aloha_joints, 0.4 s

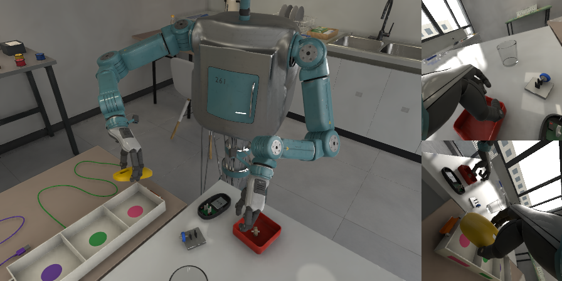R joints 67 47 -74 96 78 -35 -31, 553 -139 127, 37 9 -93, 33 92 22, 59, tips 15 10 124, 21 84 125, 4 84 125. L joints 19 24 -24 111 1 -75 68, 524 207 65, 27 -27 -92, -85 -51 -10, 21, tips 16 -22 106, 17 -72 107, 6 -44 74. Torso joints 383. Base. Camera 1019 364 682, -74 -37 -56, -45 89 1
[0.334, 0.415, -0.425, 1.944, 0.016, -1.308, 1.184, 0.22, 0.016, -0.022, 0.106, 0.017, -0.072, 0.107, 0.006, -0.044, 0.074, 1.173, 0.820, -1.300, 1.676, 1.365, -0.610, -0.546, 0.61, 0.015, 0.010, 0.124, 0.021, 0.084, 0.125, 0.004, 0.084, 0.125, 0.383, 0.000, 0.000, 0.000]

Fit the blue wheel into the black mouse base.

[0.561, 0.165, -0.615, 1.631, -0.199, -1.411, 1.405, 0.21, 0.016, -0.021, 0.107, 0.017, -0.072, 0.107, 0.006, -0.044, 0.074, 1.174, 0.820, -1.299, 1.677, 1.366, -0.611, -0.545, 0.46, 0.017, 0.042, 0.119, 0.020, 0.063, 0.123, 0.004, 0.072, 0.123, 0.382, 0.000, 0.000, 0.000]
